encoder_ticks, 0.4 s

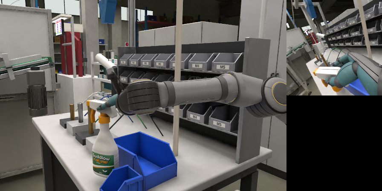R joints 36 55 29 42 84 -82 -13, 543 -438 1094, 44 -81 -38, -88 -48 0, 19, tips 12 21 105, 18 52 105, 3 53 106. Torso joints 494. Camera 812 152 1237, -56 -81 -17, -83 56 0
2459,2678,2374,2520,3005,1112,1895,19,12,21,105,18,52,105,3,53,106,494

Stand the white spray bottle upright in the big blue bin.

2447,2672,2377,2464,3009,1099,1844,4,15,39,100,18,42,102,3,45,102,494
